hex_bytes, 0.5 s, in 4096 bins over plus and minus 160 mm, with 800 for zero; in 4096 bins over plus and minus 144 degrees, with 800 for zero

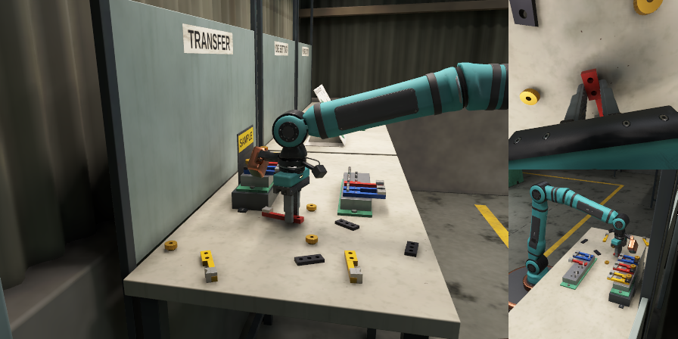R 89 386 967, 1 100 0, -53 0 -85, 22. Base. Camera 406, 0 26 97, 100 2 0

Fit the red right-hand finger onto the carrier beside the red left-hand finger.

8CC4685107FC7FEA3BFFF800800800
